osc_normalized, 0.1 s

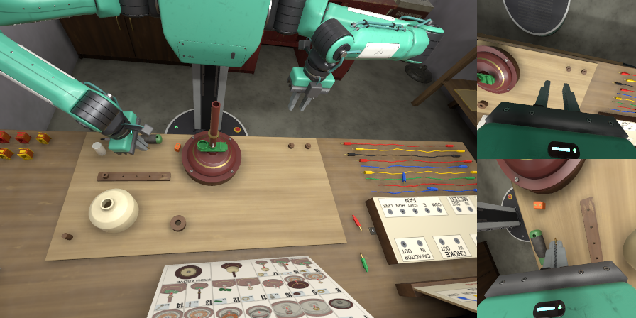R 458 -214 79, -18 24 -95, 98 -7 -20, 2. L 386 258 221, 1 -1 -100, -2 100 -1, 26. Base. Camera 848 -26 694, -49 16 -86, 6 99 15

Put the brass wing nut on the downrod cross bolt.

[-0.010, -0.018, 0.105, 0.199, 0.127, 0.061, 1.00, -0.001, -0.003, 0.001, 0.000, 0.000, 0.000, 0.52, 0.000, 0.000, 0.000]
